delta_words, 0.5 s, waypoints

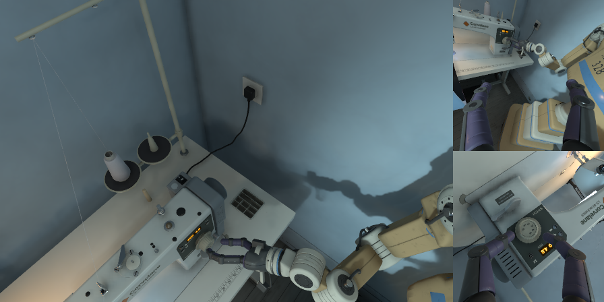R -50 759 234, -86 39 33, -51 -63 -58, 48, tips 0 -32 146, 0 33 147. L 106 576 -220, -1 41 91, 88 -43 20, 126, tips 0 75 146, 0 -74 147. Camera 920, -3 81 58, 100 4 0

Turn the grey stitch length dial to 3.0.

R left 25 down 11 away 12 tipaway 0 close 27t500510499i500488499 L right 0 tipaway 0
